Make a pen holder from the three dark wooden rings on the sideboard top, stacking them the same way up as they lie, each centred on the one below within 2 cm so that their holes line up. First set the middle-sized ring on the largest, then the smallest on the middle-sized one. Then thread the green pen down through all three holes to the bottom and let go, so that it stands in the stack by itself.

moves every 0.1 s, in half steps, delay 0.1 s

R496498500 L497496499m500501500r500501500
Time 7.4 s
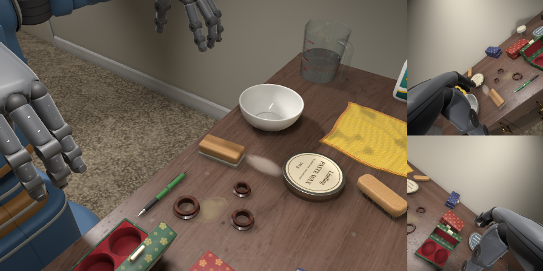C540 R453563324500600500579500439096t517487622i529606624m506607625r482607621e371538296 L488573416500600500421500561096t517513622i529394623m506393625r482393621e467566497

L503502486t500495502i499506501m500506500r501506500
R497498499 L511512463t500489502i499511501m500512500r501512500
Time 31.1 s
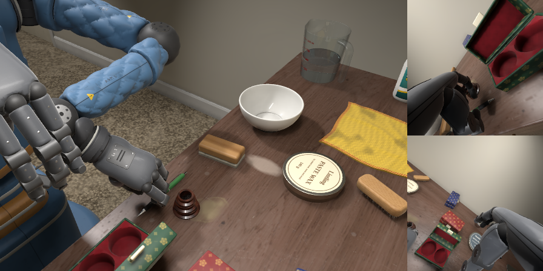C540 R453563324500600500579500439096t517487622i529606624m506607625r482607621e371538296 L473628362521594527408510539011t517473607i525436609m506456575r487460567e474584429

Lt500498500i500499500m500501500r500500499
L498498501t500498500i500501500
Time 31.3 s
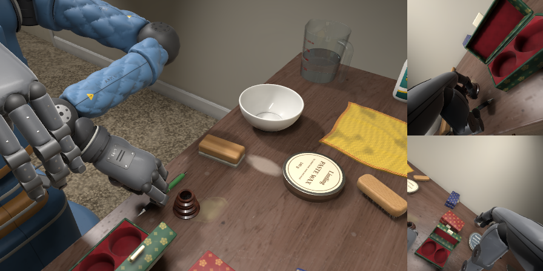C540 R453563324500600500579500439096t517487622i529606624m506607625r482607621e371538296 L473628362521594527408509539008t518472607i525438608m506456574r487460566e474584429

L498510501500498500500i500498501m500500501r500500501e499494498
L500522500e500490496
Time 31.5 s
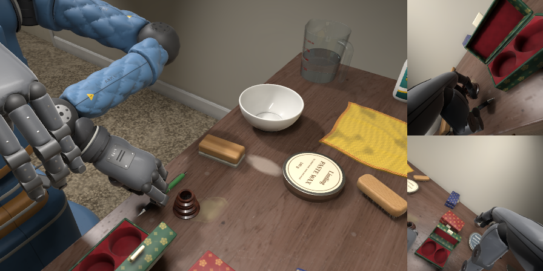C540 R453563324500600500579500439096t517487622i529606624m506607625r482607621e371538296 L473629362521594527408509539008t518471607i525437608m506457575r487460566e474583429

L501524502e501496497
L498522501e500506500
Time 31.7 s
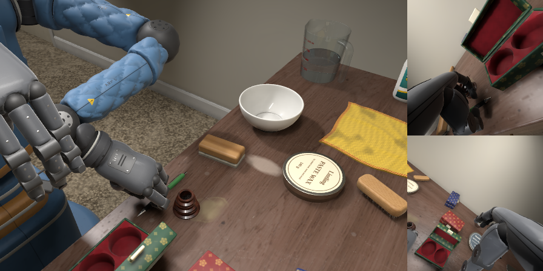C540 R453563324500600500579500439096t517487622i529606624m506607625r482607621e371538296 L473632362521594527408509538008t518471607i525436609m506456575r487460567e474582429

L498512501
Lt500500501
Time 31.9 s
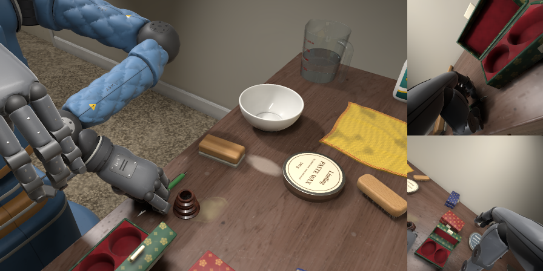C540 R453563324500600500579500439096t517487622i529606624m506607625r482607621e371538296 L473634362521594527408509538008t518471607i525436609m506456575r487460567e474583429

hold
hold
Lt500501500
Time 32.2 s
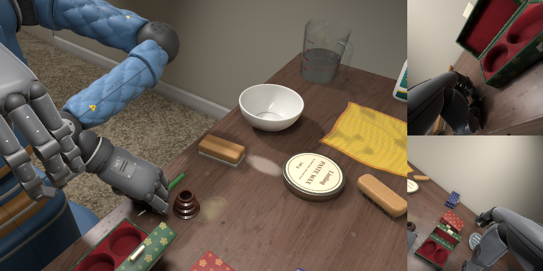C540 R453563324500600500579500439096t517487622i529606624m506607625r482607621e371538296 L473634361521594527408509538008t517471607i525436609m506456575r487460567e474583429

hold
L499500503
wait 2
Lt500497500i500504500
Lt500496500i500505500
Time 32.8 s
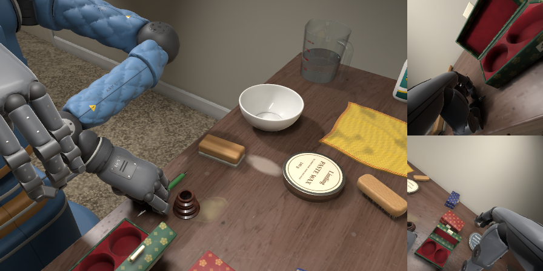C540 R453563324500600500579500439096t517487622i529606624m506607625r482607621e371538296 L473634362521594527408509538008t518471607i525436609m506456575r487460567e474583429

hold
Li500504500
